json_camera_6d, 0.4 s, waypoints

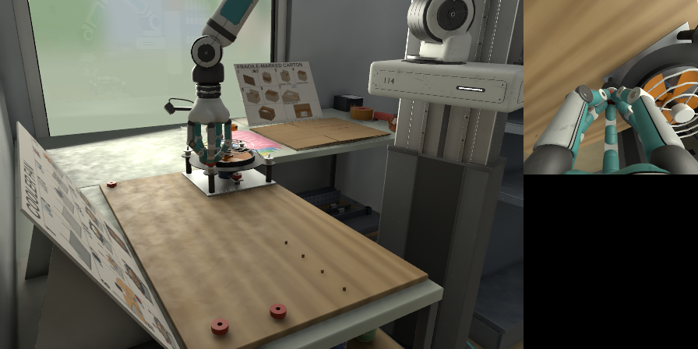R -130 -46 1044, -2 94 33, 86 -15 49, 14, tips 0 -15 146, 13 -3 146, 9 12 147, -9 12 147, -13 -5 146. Base. Camera 1243, 1 -94 -33
{"arm": {"position": [-0.130, -0.046, 1.044], "rotation": [-0.509, -0.294, 0.809, 0.860, -0.155, 0.486], "gripper": 0.014, "thumb": [0.000, -0.015, 0.146], "index": [0.013, -0.003, 0.146], "middle": [0.009, 0.012, 0.147], "ring": [-0.009, 0.012, 0.147], "little": [-0.013, -0.005, 0.146]}, "base": [0.000, 0.000, 0.000]}

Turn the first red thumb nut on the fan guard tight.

{"arm": {"position": [-0.129, -0.041, 1.046], "rotation": [-0.278, -0.323, 0.905, 0.961, -0.085, 0.265], "gripper": 0.011, "thumb": [0.000, -0.014, 0.147], "index": [0.026, -0.004, 0.152], "middle": [0.008, 0.011, 0.146], "ring": [-0.008, 0.010, 0.146], "little": [-0.014, -0.005, 0.146]}, "base": [0.000, 0.000, 0.000]}
